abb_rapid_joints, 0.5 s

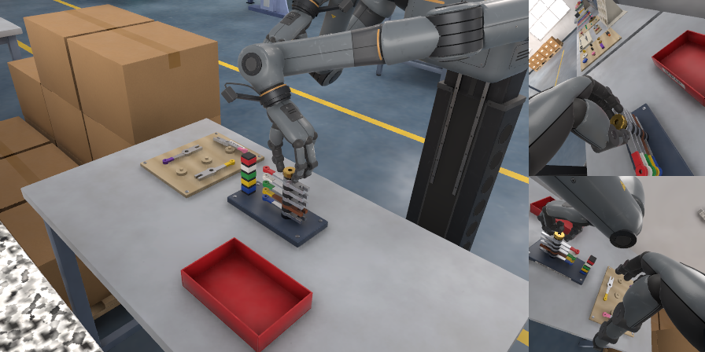R joints 16 26 -15 144 17 -115 35, 457 -192 253, 0 0 -100, 100 0 0, 96, tips 17 -13 122, 29 106 123, 6 107 125, -18 107 121. L joints 90 9 -92 56 86 -108 162, 606 0 135, 2 1 -100, 15 -99 0, 28, tips 17 -26 123, 26 -72 125, 6 -69 124, -14 -43 56. Torso joints 692. Base. Camera 1122 575 619, -52 -66 -55, -79 61 2
T_ROB_R: MoveAbsJ [16.0,26.0,-14.6,143.9,17.1,-115.1,35.5], vmax, fine, tool0;
T_ROB_R: g_MoveTo 96.0;
T_ROB_R: Set_thumb [16.8,-12.7,121.9];
T_ROB_R: Set_index [29.1,106.0,123.5];
T_ROB_R: Set_middle [5.6,107.0,124.6];
T_ROB_R: Set_ring [-18.0,106.8,121.1];
T_ROB_L: MoveAbsJ [89.7,8.8,-91.6,56.1,86.0,-108.2,162.1], vmax, fine, tool0;
T_ROB_L: g_MoveTo 28.1;
T_ROB_L: Set_thumb [17.4,-25.9,123.2];
T_ROB_L: Set_index [25.8,-71.8,124.8];
T_ROB_L: Set_middle [5.6,-69.1,124.4];
T_ROB_L: Set_ring [-13.6,-43.2,56.2];
Set_torso [692.0];
Set_base [0.0,0.0,0.0];

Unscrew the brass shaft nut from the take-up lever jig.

T_ROB_R: MoveAbsJ [15.5,26.1,-14.9,143.8,16.8,-114.6,35.5], vmax, fine, tool0;
T_ROB_L: MoveAbsJ [93.2,30.5,-102.1,95.5,61.9,-82.6,128.9], vmax, fine, tool0;
T_ROB_L: g_MoveTo 32.4;
T_ROB_L: Set_thumb [17.0,-22.2,123.2];
T_ROB_L: Set_index [25.8,-71.8,123.8];
T_ROB_L: Set_middle [5.6,-71.4,124.3];
T_ROB_L: Set_ring [-13.6,-42.2,61.1];
Set_torso [694.9];
